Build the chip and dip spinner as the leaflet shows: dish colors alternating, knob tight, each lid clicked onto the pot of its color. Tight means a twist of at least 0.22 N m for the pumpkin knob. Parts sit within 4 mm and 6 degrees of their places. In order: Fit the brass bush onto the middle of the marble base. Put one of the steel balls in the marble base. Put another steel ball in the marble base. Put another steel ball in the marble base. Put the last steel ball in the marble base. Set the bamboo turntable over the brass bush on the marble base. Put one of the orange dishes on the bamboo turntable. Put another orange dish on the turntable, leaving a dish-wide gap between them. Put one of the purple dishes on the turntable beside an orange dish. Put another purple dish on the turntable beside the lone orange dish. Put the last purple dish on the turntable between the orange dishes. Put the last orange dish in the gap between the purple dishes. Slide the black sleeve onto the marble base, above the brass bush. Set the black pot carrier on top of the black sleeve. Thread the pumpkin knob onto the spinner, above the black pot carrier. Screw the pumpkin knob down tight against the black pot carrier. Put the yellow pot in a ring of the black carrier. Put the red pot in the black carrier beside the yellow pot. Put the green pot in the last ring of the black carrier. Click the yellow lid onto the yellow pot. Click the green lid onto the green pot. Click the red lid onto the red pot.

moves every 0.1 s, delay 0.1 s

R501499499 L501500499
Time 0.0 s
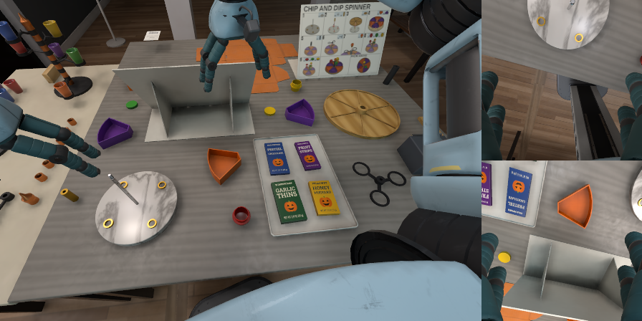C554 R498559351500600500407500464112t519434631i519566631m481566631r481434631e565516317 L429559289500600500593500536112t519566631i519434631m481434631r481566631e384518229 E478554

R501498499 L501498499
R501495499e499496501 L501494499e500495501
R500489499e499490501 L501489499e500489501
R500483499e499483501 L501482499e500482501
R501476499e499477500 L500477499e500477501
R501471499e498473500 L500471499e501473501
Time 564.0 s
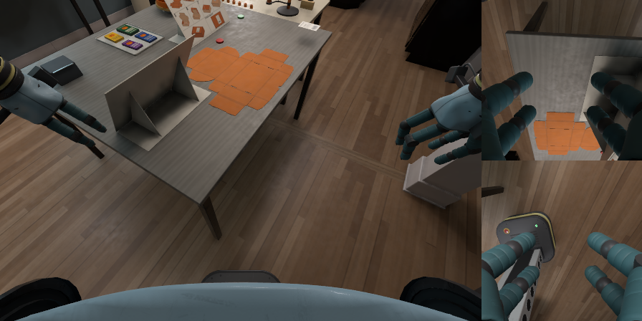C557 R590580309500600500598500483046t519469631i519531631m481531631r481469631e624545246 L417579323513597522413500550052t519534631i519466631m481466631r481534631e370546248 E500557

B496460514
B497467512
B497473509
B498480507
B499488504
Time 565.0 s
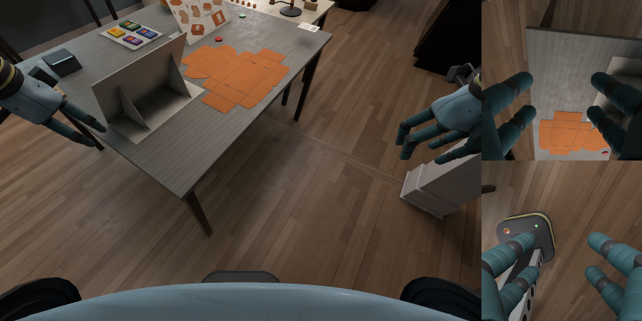C557 R590579309500600500598499483046t519469631i519531631m481531631r481469631e628545246 L417579323513597522413501550052t519534631i519466631m481466631r481534631e374546247 E500557

hold
B501500500
B503498500
B507496501
B511494502
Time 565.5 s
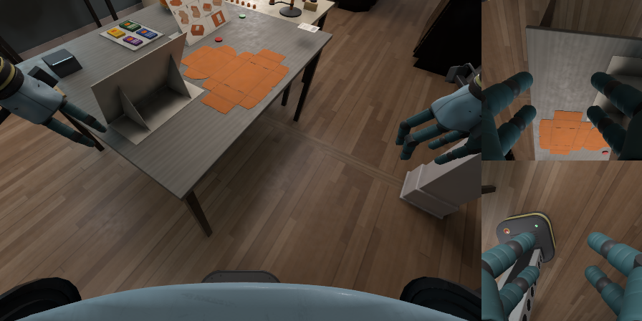C557 R590579309500600500598499483046t519469631i519531631m481531631r481469631e628545246 L418579323513597522413501550052t519534631i519466631m481466631r481534631e373546247 E500557

B515492503
B518490503
B522487503
B526485503
B530484504
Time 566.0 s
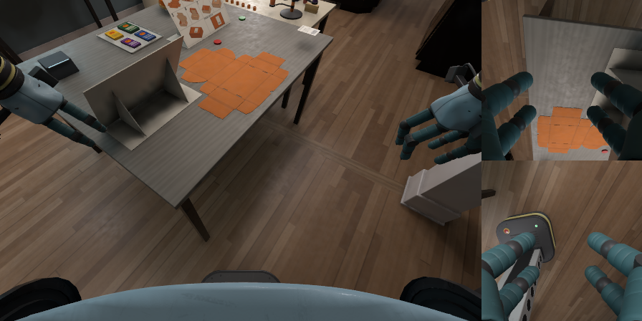C557 R590579310500600500598499483046t519469631i519531631m481531631r481469631e627545245 L418579323513597522413501550052t519534631i519466631m481466631r481534631e373546246 E500557

B533482505
B536480506
B539478506
B543477506
B546475507
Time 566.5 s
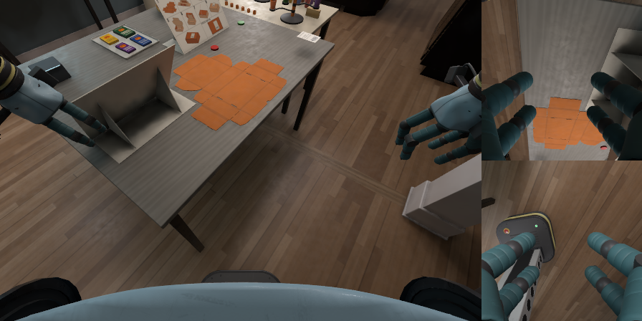C557 R590579310500600500598500483046t519469631i519531631m481531631r481469631e626545244 L417579323513597522413501550052t519534631i519466631m481466631r481534631e372546246 E500557

B549474507
B551472508
B553470508
B556469509
B559468508
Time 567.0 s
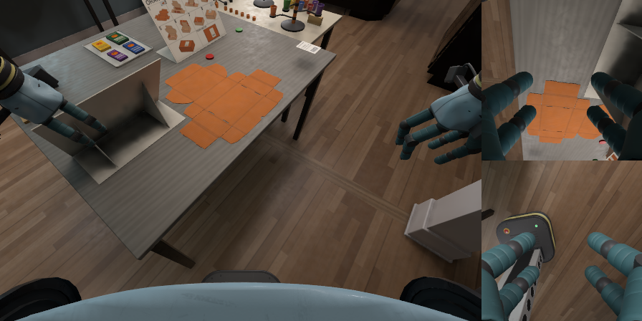C557 R590579309500600500598499483046t519469631i519531631m481531631r481469631e626545243 L417579323513597522413501550052t519534631i519466631m481466631r481534631e372546245 E500557

B561467509
B562466509
B564465510
B565464510
B566464510
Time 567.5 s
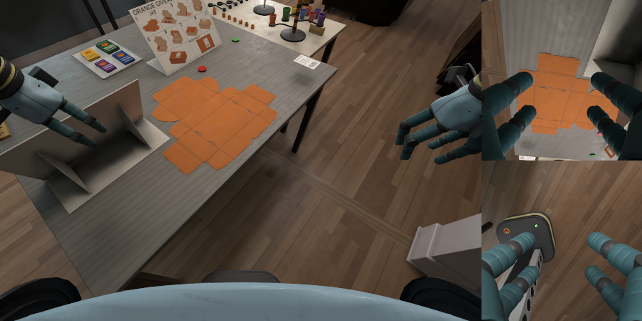C557 R590579309500600500598500483046t519469631i519531631m481531631r481469631e626545242 L417579323513597522413501550052t519534631i519466631m481466631r481534631e372546244 E500557

B567463510
B569463510
B570462510
B570462510
B570462510
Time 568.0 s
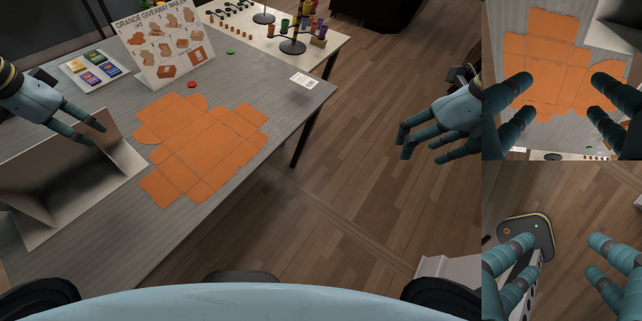C557 R590579309500600500598500483046t519469631i519531631m481531631r481469631e625545242 L417579323513597522413501550052t519534631i519466631m481466631r481534631e371546244 E500557

B569462511
B569462511
B569462510
B569463510
B568464510
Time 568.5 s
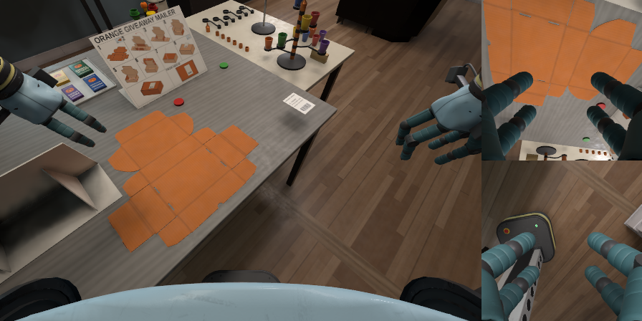C557 R590579309500600500598500483046t519469631i519531631m481531631r481469631e625545242 L417579323513597522413500550052t519534631i519466631m481466631r481534631e371546244 E500557

B566464510
B565464509
B563465510
B562466509
B560467509
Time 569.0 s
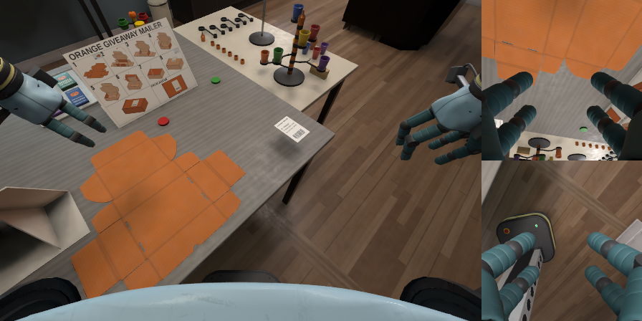C557 R590580309500600500598500483046t519469631i519531631m481531631r481469631e626545242 L417579323513597522413500550052t519534631i519466631m481466631r481534631e371546244 E500557

B558469508
B555470509
B553471508
B551472508
B548474507
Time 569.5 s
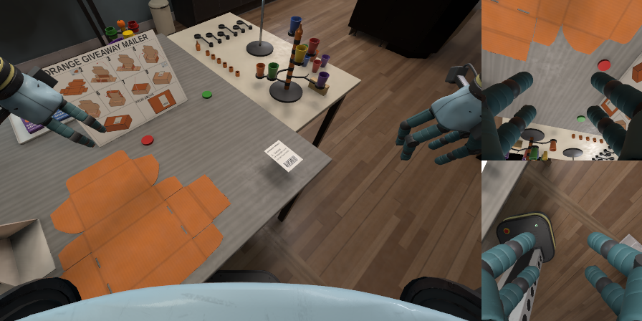C557 R590579309500600500598500483046t519469631i519531631m481531631r481469631e626545243 L417579323513597522413501550052t519534631i519466631m481466631r481534631e372546244 E500557

B545475507
B542477506
B539479506
B535481505
B532482505
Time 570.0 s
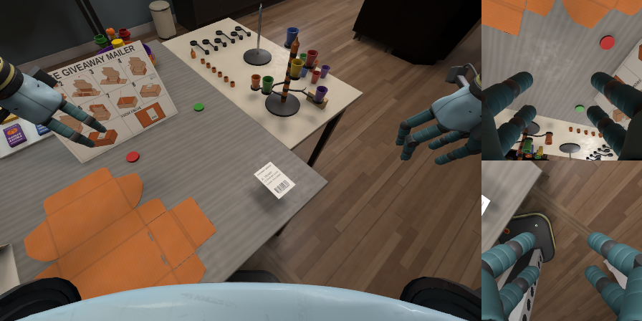C557 R590580309500600499598500483046t519469631i519531631m481531631r481469631e626545243 L417579323513597522413500550052t519534631i519466631m481466631r481534631e372546245 E500557

B528484504
B525486504
B521488503
B518490502
B514493502
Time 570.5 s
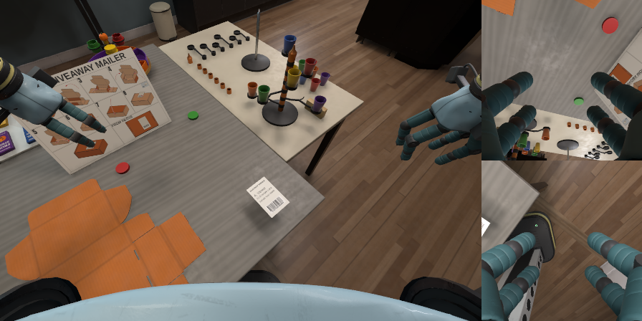C557 R590580309500600499598500483046t519469631i519531631m481531631r481469631e627545244 L417579322513597522413500550052t519534631i519466631m481466631r481534631e372546246 E500557

B510495502
B506496501
hold
hold
hold
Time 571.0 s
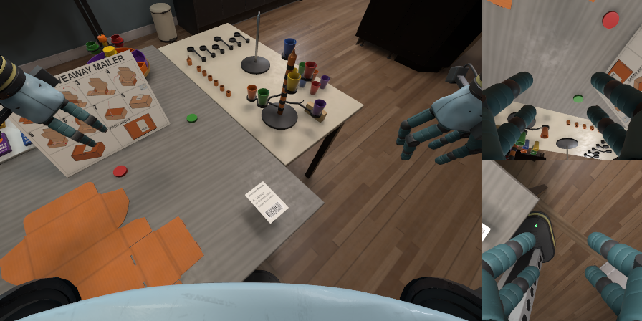C557 R591579310500600500598500483046t519469631i519531631m481531631r481469631e628545247 L418579323513597522413501550052t519534631i519466631m481466631r481534631e374547248 E500557

hold
hold
hold
hold
hold
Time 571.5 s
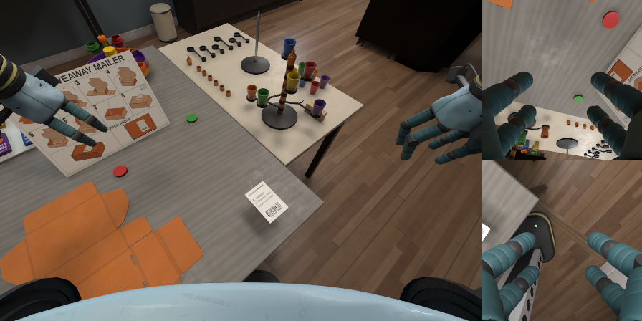C557 R591579310500600500598499483046t519469631i519531631m481531631r481469631e629545247 L418579323513597522413501550052t519534631i519466631m481466631r481534631e374547249 E500557

L500503502
L495515506499501501500
L488531511497501502500
L481549517495502503500
L475563521494502504500
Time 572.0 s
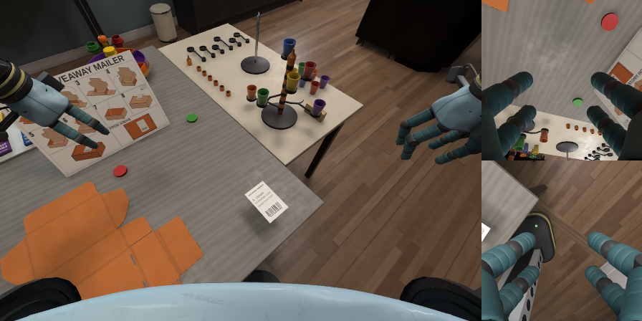C557 R591579310500600500598500483046t519469631i519531631m481531631r481469631e628545247 L416584325513597520414501551052t519534631i519466631m481466631r481534631e374547249 E500557

L472572524493503504500
L470576525493503505500
L469578525494503505500
L469578525494503506500
L469579525494503506500
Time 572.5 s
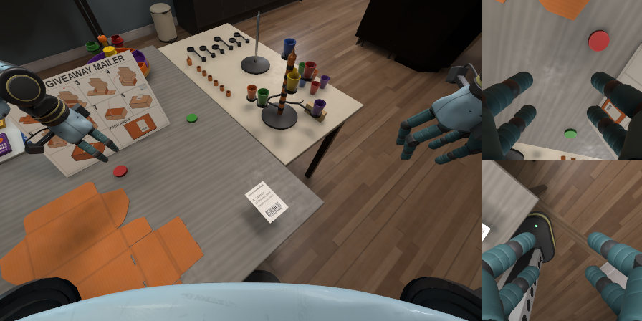C557 R591579310500600500598500483046t519469631i519531631m481531631r481469631e629545247 L404612334509599510416502554052t519534631i519466631m481466631r481534631e376553256 E500557

L469579525494503506500e517527535
L470577524494503506500e521528537
L472573523495502506500e524526535
L480563517497502505500
L488551510
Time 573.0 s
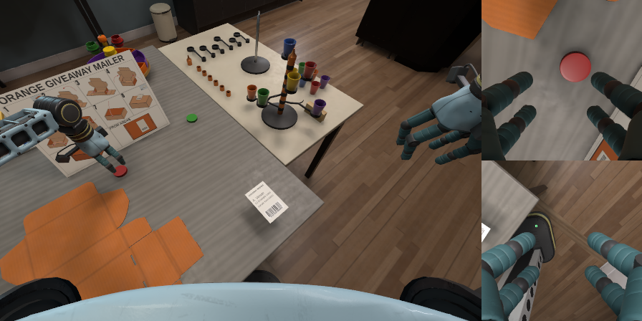C557 R591579310501600500598499483046t519469631i519531631m481531631r481469631e629545247 L392643343503600500418502557052t519534631i519466631m481466631r481534631e383563270 E500557

L495533505
hold
hold
hold
L501501501
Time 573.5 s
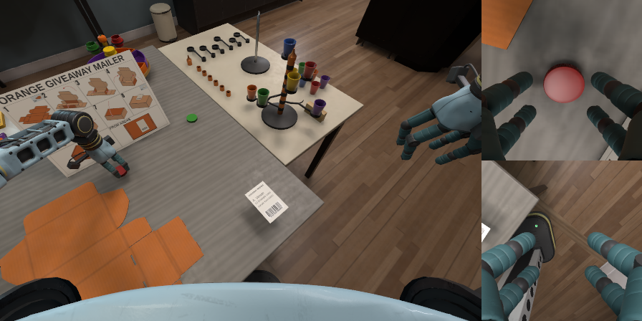C557 R591579310500600500598500483046t519469631i519531631m481531631r481469631e629545247 L390653345500600500419500558052t519534631i519466631m481466631r481534631e388569275 E500557

hold
hold
hold
L502501502
L502501503
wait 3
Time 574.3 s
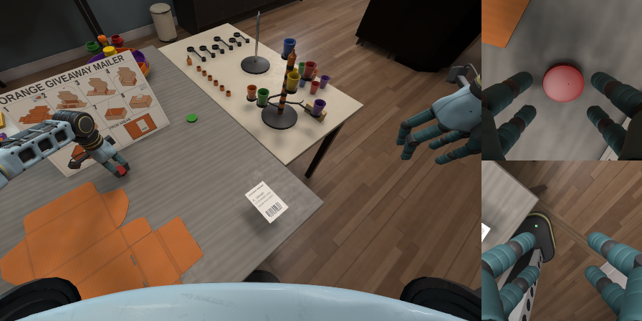C557 R591579310500600500598500483046t519469631i519531631m481531631r481469631e629545247 L390654345500600500419500558052t519534631i519466631m481466631r481534631e388569275 E500557

hold
L501501500
L500503500
L499505500499500501500
L499507500
L500508500
L500508500
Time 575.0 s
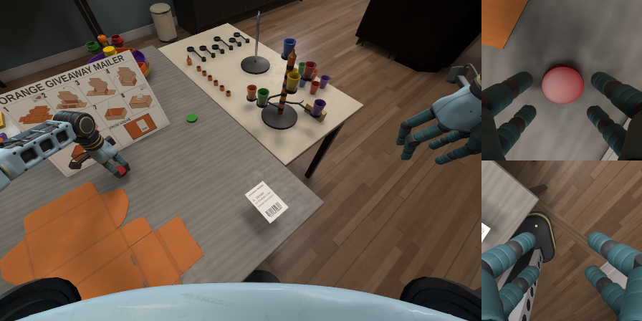C557 R591579310500600500598500483046t519469631i519531631m481531631r481469631e629545247 L390655345500600500419500558052t519534631i519466631m481466631r481534631e389570276 E500557

L501508500
L501508500
L501508500
L501508501
L501508501
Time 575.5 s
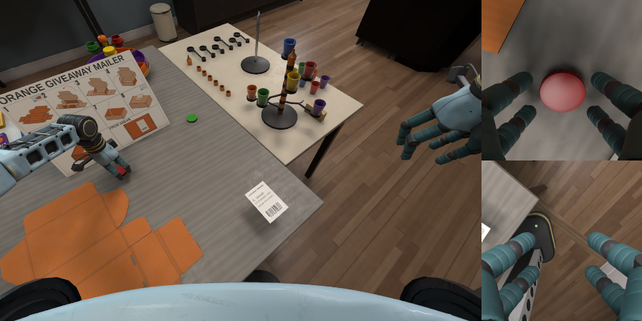C557 R591579310500600500598500483046t519469631i519531631m481531631r481469631e629545247 L390658345499600499419500558052t519534631i519466631m481466631r481534631e390571276 E500557

L501507501
hold
hold
L501500501
hold
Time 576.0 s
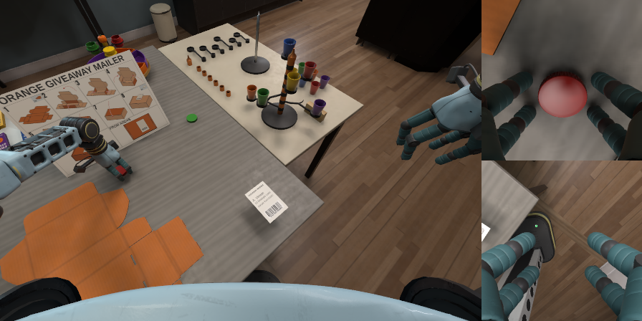C557 R591579310500600500598500483046t519469631i519531631m481531631r481469631e628545247 L389660345500600500419500558052t519534631i519466631m481466631r481534631e391572277 E500557

hold
hold
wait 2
Rt500497500i500503500m500503500r500497500 Lt500495500i500505500m500505500r500495500
hold
Lm500505500
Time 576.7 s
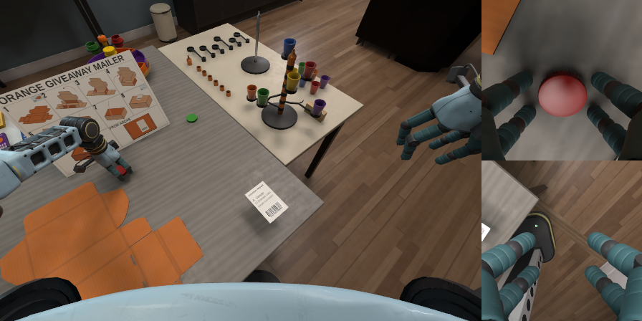C557 R591579310500600500598500483047t519468631i519531631m481532631r481469631e629545247 L390660345499600499419500558051t519534631i519466631m481466631r481534631e391572277 E500557

Lt500495500i500505500m500505500r500495500
Lt500495500i500505500m500505500r500495500
Lt500495500i500505500m500505500
Lt500495500i500505500m500505500r500495500
Lt500495500i500505500m500505500r500495500
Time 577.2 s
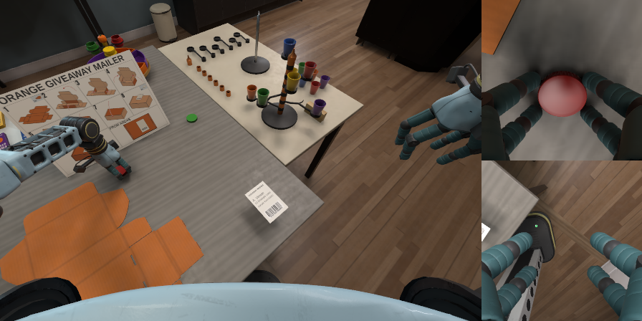C557 R591579310500600500598500483052t519466631i519534631m481534631r481466631e629545247 L390660345499600499419500558036t519526631i519474631m481473631r481526631e391572277 E500557

Lt500495500i500505500m500505500
Lt500501500i500499500m500501500r500495500
Lt500489496i500517494m500517494r500484494
Lt500478490i500534484m500534484r500468484
L501501500t500475489i500537481m500537481r500466482
Lt499479492i500532485m500532485r500470486
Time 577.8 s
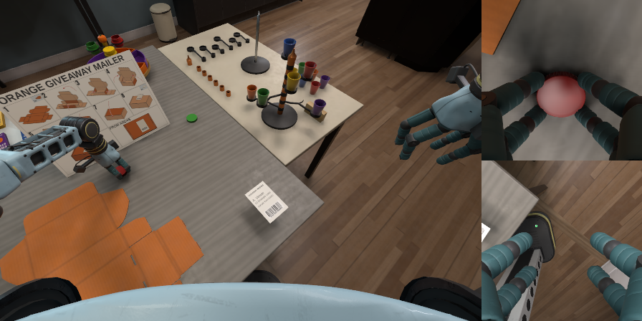C557 R591579310500600500598500483052t519466631i519534631m481534631r481466631e629545247 L390660345499600499419500558027t519521630i519478630m481478630r481520630e391572277 E500557

Lt499481492
hold
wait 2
R503508498 L501493501
R506522492 L501479501
R511539485 L501460501
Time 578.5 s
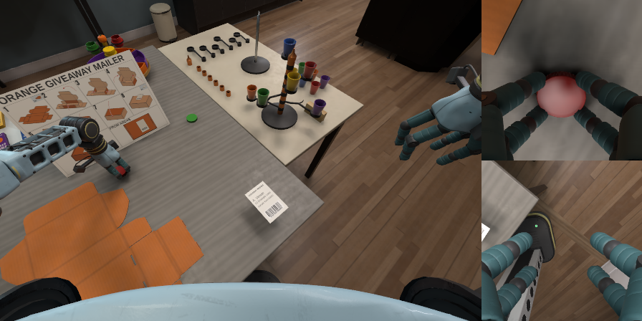C557 R591580309500600500599499483052t519466631i519534631m481534631r481466631e629545246 L390659345499600499419500558025t520520630i519478630m481479630r481520630e391572277 E500557

R515554478 L501441501
R518564473 L501428500t498478491i500536482m500535482r500467483
R519570470 L501419500t498475489i500539478m500538478r500463479
R519573469e495508458 L501416500t498473487i500542474m500541474r500460475
R519574468e494506461 L500415501
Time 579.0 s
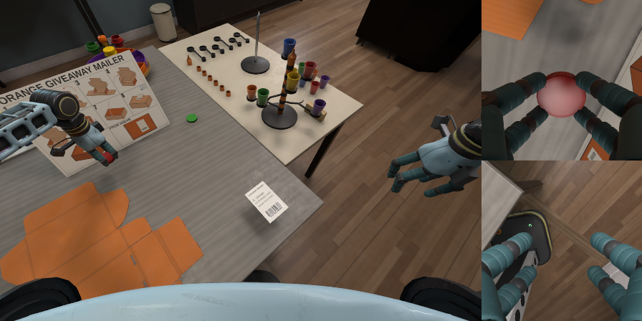C557 R597603300500600500598499483052t519466631i519534631m481534631r481466631e629550233 L390634345499600500419499558025t520520630i519479630m481479630r481520630e384563272 E500557

R519573469 L501415501
R518570470 L501414501
R517563473 L501415501
R514552478 L501418501e502478508
R510537484 L501427501e504480510
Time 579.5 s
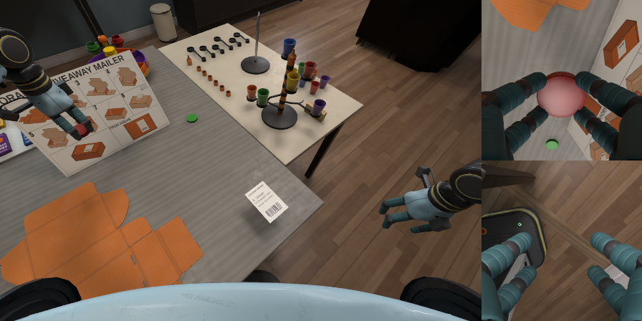C557 R604630288500600499598500483052t519466631i519534631m481534631r481466631e627550221 L389600345499600500418499558024t520519630i519479630m481479630r481520630e382554270 E500557

R506521491 L501439501e504482510
L501457501e505487508
L502475502
hold
Lt498478491i501535481m501535481r501466482
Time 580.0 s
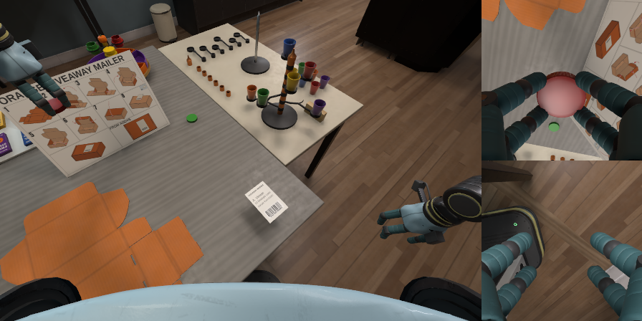C557 R606637285501600500598499483052t519466631i519534631m481534631r481466631e627550220 L389580345500600500419500558024t520519630i519479630m481479630r481520630e383548273 E500557

L501500501t498482493i501531485m501531485r501471486
Li501531485m501531485r501471486
Li501531485m501531485r501471486
hold
R502502502 Li501531485m501531485r501471486
R502502504 Li501531485m501531485r501471486
Li501531485m501531485r501471486
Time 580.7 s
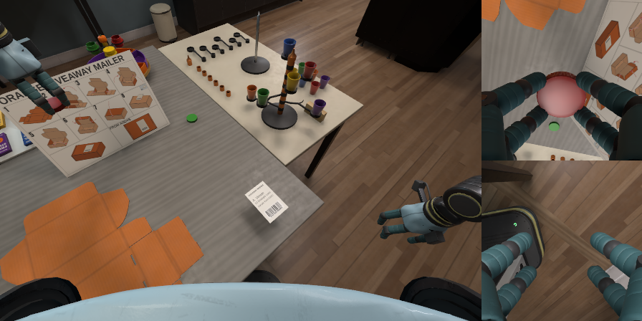C557 R606637285501600500598499483052t519466631i519534631m481534631r481466631e627550220 L389580345499600499419500558025t520520630i519478630m481479630r481520630e383548274 E500557

R501502503 Li501531485m501531485r501471486
Li501531485m501531485r501471486
Li501531485m501531485r501471486
Li501531485m501531485r501471486
Li501531485m501531485r502471486
Li502531485m502531485r502471486 B500500502
Li502531485m502531485r502471486 B501499508
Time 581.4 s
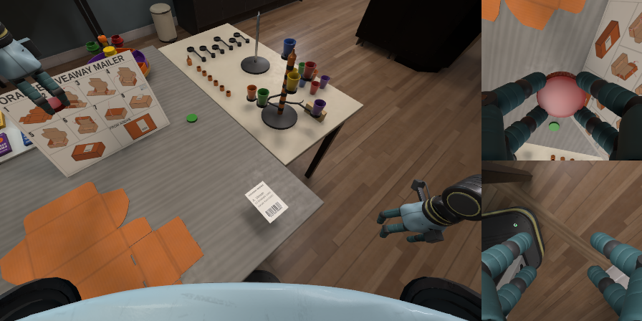C557 R606638286501600500598499483052t519466631i519534631m481534631r481466631e627550221 L389580345499600499419500558025t520520630i519478630m481479630r481520630e383548274 E500557

L501500501i502531485m502531485r502471486 B501498516
Li502531485m502531485r502471486 B502497525
Li502531485m502531485r502471486 B502496533
Li502531485m502531485r502471486 B503495541
Li502531485m502531484r502471486 B503494548
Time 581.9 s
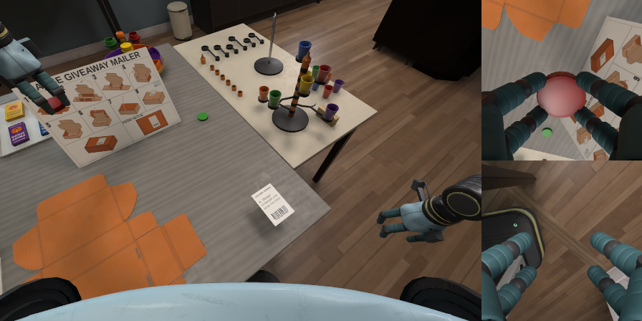C557 R606638286501600500598499483052t519466631i519534631m481534631r481466631e627550219 L390580345499600499419500558025t520520630i519478630m481479630r481520630e384548275 E500557

Li502531485m502531484r502471486 B504494555
Li502531485m502531484r502471486 B504493561
Li502531485m502531484r502471486 B505493567
Li502531485m502531484r502471486 B505492573
Li502531485m502531484r502471486 B506491578
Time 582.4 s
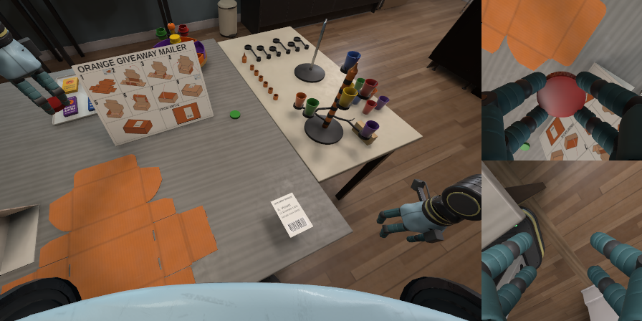C557 R606638286501600500598499483052t519466631i519534631m481534631r481466631e626550217 L389580345499600499419500558025t520520630i519478630m481479630r481520630e384548277 E500557

Li502531485m502531484r502471486 B506490581
Li502531485m502531484r502471486 B507490584
Li502531485m502531484r502471486 B507490586
Li502531485m502531484r502471486 B507490588
Li502531485m502531484r502471486 B506490588
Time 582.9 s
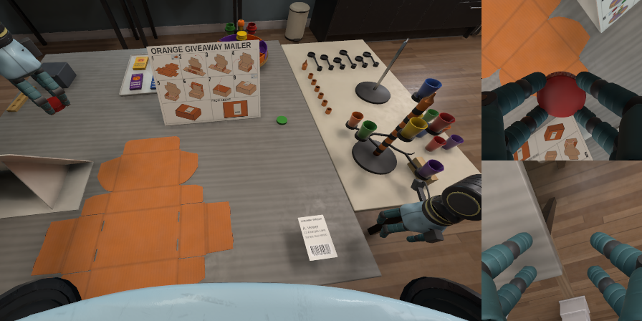C557 R606638286501600500598499483052t519466631i519534631m481534631r481466631e626550217 L389580345499600499419500558025t520520630i519478630m481479630r481520630e384548277 E500557

Li502531485m502531484r502471486 B506490588
Li502531485m502531484r502471486 B507490587
Li502531485m502531484r502471486 B507490585
Li502531485m502531484r502471486 B506490582
Li502531485m502531484r502471486 B506491579
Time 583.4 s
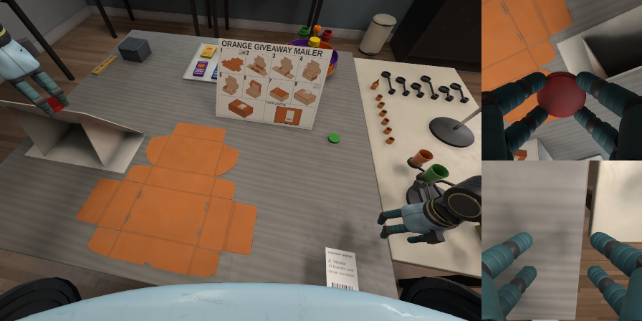C557 R606638284501600499599499483052t519466631i519534631m481534631r481466631e626550213 L389580344499600499419500558025t520520630i519478630m481479630r481520630e384547274 E500557

Li502531485m502531484r502471486 B506492575
Li502531485m502531484r502471486 B505493570
Li502531485m502531484r502471486 B504493565
Li502531485m502531484r502471486 B504493558
Li502531485m502531484r502471486 B504494551
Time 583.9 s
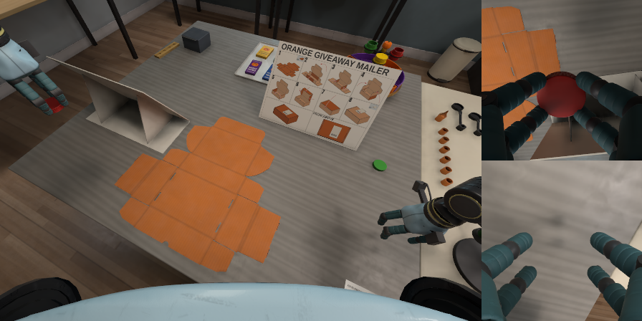C557 R606638283501600499598499483052t519466631i519534631m481534631r481466631e626550214 L390580343500600499419500558025t520520630i519478630m481479630r481520630e384547272 E500557

Li502531485m502531484r502471486 B503495544
Li502531485m502531484r502471486 B503496537
Li502531485m502531484r502471486 B502496529
Li502531485m502531484r502471486 B502497520
Li502531485m502531484r503471486 B501498512
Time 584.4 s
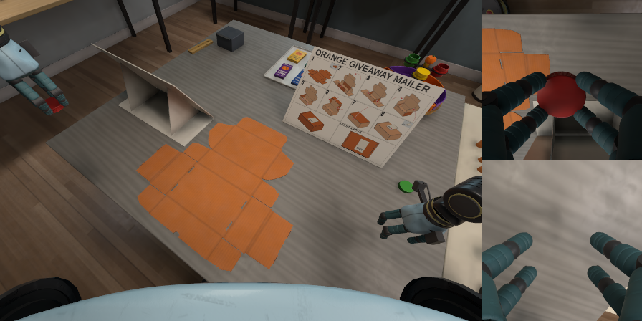C557 R606638284501600499599499483052t519466631i519534631m481534631r481466631e627550216 L389580344500600499419500558025t520520630i519478630m481479630r481520630e383547271 E500557

Li503531485m503531484r503471486
Li503531485m503531484r503471486
Li503531485m503531484r503471486
Li503531485m503531484r503471486
Li503531485m503531484r503471486
Li503531485m503531484r503471486
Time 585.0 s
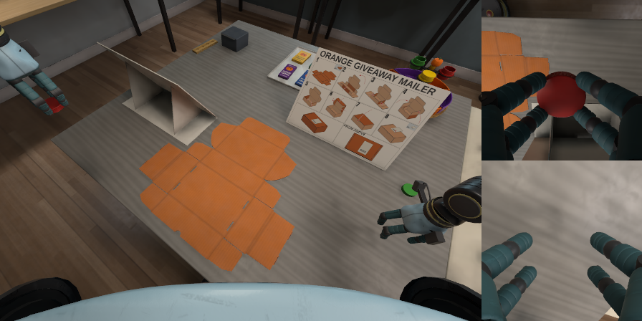C557 R606638284501600500598499483052t519466631i519534631m481534631r481466631e627550218 L389580344499600499419500558025t520520630i519478630m481479630r481520630e383547271 E500557

Li503531485m503531484r503471486
Li503531485m503531484r503471486
Li503531485m503531484r503471486
Li503531485m503531484r503471486
Li503531485m503531484r503471486
Li503531485m503531484r503471486
Li503531485m503531484r503471486
R502501500 Li503531485m503531484r503471486
R510502507 Li503531485m503531484r503471486
R521505518500499500500 Li503531485m503531484r503471486
R536508531500498500500 Li503532485m503531484r503471486
R548511543500497500500 Li503532485m503531484r503471486
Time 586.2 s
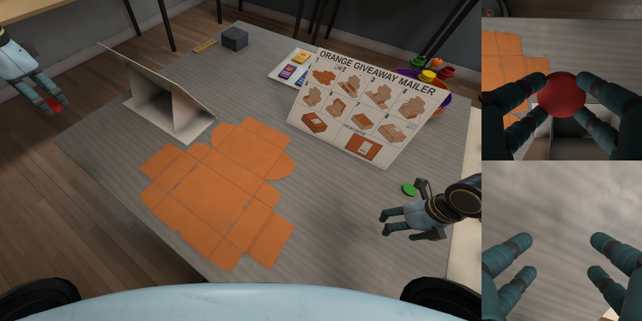C557 R609639287501600499599499483052t519466631i519534631m481534631r481466631e627550219 L389580344499600499419500558025t520520630i519478630m481479630r481520630e383547271 E500557

R556512550501497500500 Li503531485m503531484r503471486
R559512554501497500500 Li503531485m503532484r503471486
R561512555501497500500 Lt498482493i503531485m503532484r503471486
R561512556502497500500 Li503532485m503532484r503471486
R560513554502497499500 Li503531485m503531484r503471486
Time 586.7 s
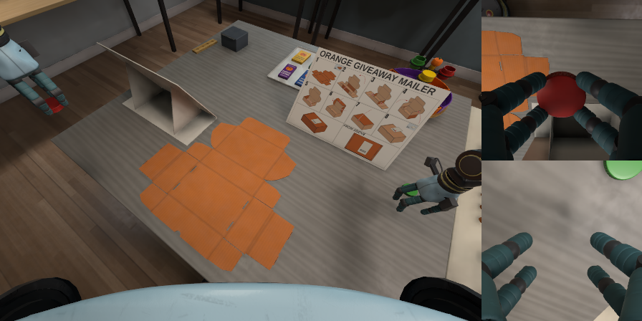C557 R631643307499600498599501487052t519466631i519534631m481534631r481466631e629551237 L389580344499600499419500558025t519520630i519478630m481479630r481520630e382547270 E500557

R557514552502497499500 Li503531485m503531484r503471486
R544519540 Li503531485m503532484r503471486
R528525525 Li503531485m503532484r503471486
R513523511e486512529 Li503531485m503532484r503471486
R505515503501499498500 Li503531485m503532484r503471486
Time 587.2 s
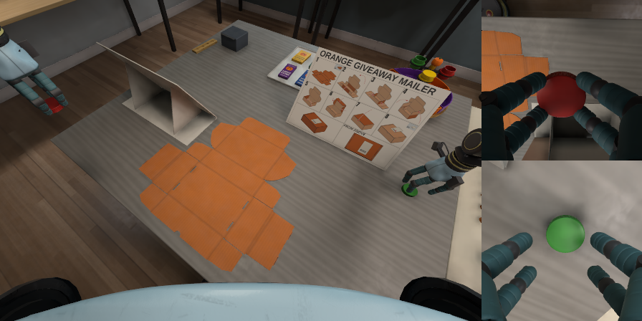C557 R648651323499600499599501490052t519466631i519534631m481534631r481466631e624556261 L389580343499600499419500558026t519520630i519478630m481479630r481520630e382547270 E500557

R503506500 Li503531485m503532483r503471486
Li503531485m503532483r503471486
Li503531485m503532483r503471486
Li503531484m503532483r503471486
Li503531484m503532483r503471486
Li503531485m503532483r503471486
R500500497 Li503531485m503532483r503471486
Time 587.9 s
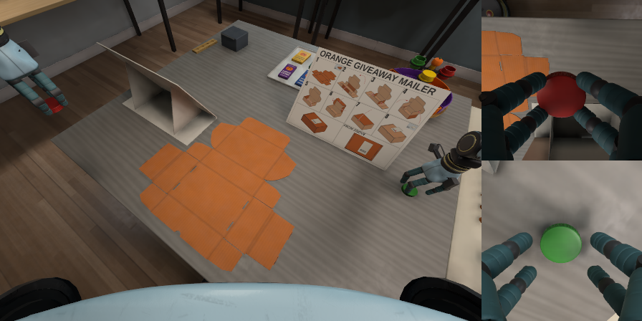C557 R649653324500600500600500491052t519466631i519534631m481534631r481466631e622558264 L389580343499600499419500558025t519520630i519479630m481479630r481520630e382547270 E500557

Li503531485m503532483r504471486
R500500497 Li503531485m503532483r504471486
Li504531485m503532483r504471486
Li504531485m503532483r504471486
Li504531485m503532483r504471486
R501500499 Li504531485m504532483r504471486
Li504531485m504532483r504471486
R501502499 Li504531485m504532483r504471486
R500505500501500501500 Li504531485m504532483r504471486
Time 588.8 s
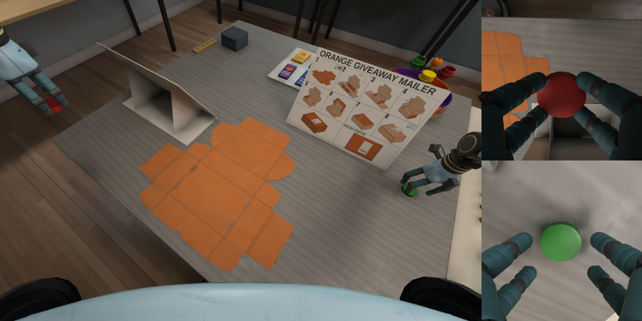C557 R649653323500600500600500491052t519466631i519534631m481534631r481466631e622557264 L389580343499600499419500558025t519520630i519479630m481479630r481520630e382547270 E500557

R500507501 Li504531485m504532483r504471486
R500507500 Li504531485m504532483r504471486
R501507500 Li504531485m504532483r504471486
R501507499 Li504531485m504532483r504471486
R501507499 Li504531485m504532483r504471486
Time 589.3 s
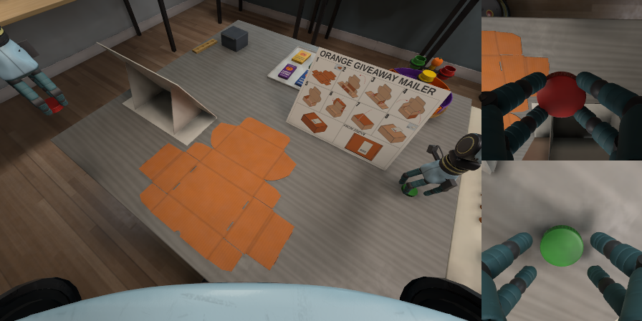C557 R649655324499600500600501491052t519466631i519534631m481534631r481466631e622559265 L389580343499600499419500558025t519520630i519479630m481479630r481520630e382547270 E500557

R500507499 Li504531485m504532483r504471486
R500507499 Li504531485m504532483r504471486
R500507499 Li504531485m504532483r504471486
R501507498 Li504531485m504532483r504471486
R501507499 Li504531485m504532483r504471486
